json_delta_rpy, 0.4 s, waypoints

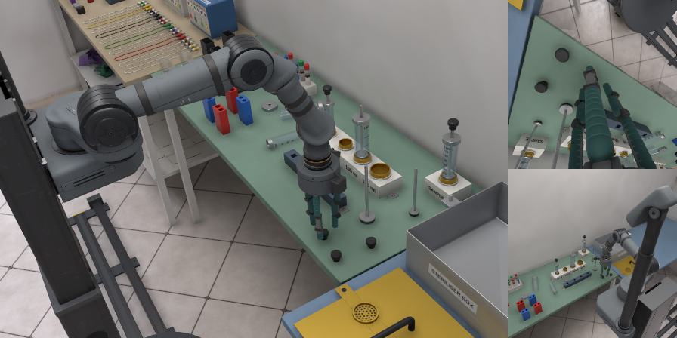R 500 -228 45, -1 0 -100, -96 27 1, 48. Base. Camera -49 -1159 1069, 31 73 -60, 87 -47 -13

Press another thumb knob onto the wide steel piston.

{"arm": {"position": {"x": 0.4, "y": -0.3, "z": -24.3}, "rotation": {"roll": 0.0, "pitch": -0.2, "yaw": 0.0}}, "base": {"forward": 0.0, "left": 0.1, "turn_left": 0.0}}
